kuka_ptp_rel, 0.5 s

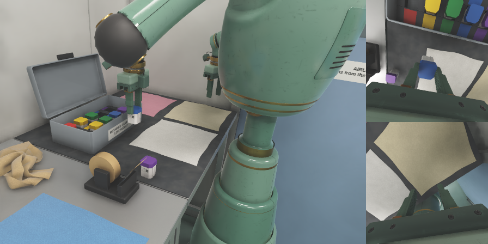R joints 1 4 -39 115 63 -146 99, 263 -68 130, 0 0 -100, 0 -100 0, 49. L joints 3 56 -31 121 80 -104 99, 282 315 141, 0 -1 -100, 40 -92 1, 35. Torso joints 539. Base. Camera -351 743 455, 63 -66 -42, -69 -72 9

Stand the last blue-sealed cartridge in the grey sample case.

R: PTP_REL {A1 -0.02, A2 -0.01, A3 0.01, A4 0.03, A5 0.01, A6 -0.05, A7 0.03}
L: PTP_REL {A1 16.56, A2 -10.84, A3 -2.52, A4 -17.58, A5 4.56, A6 -8.82, A7 -4.31}
L: GRIP(29.2)
